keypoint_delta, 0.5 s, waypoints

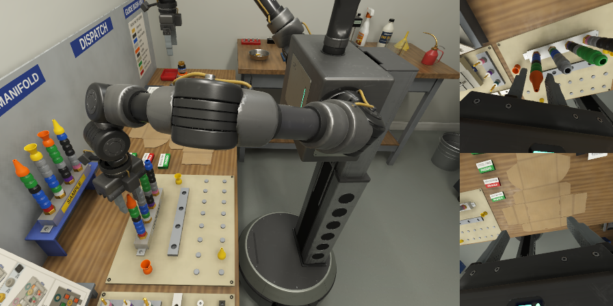R -215 331 1015, 0 100 0, -4 0 100, 110. L -249 537 425, 0 100 0, 51 0 86, 36. Base. Camera 726, 1 65 76, 100 -2 0

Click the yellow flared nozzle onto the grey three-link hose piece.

R500500500 L511442542497499506503499492 B500500500
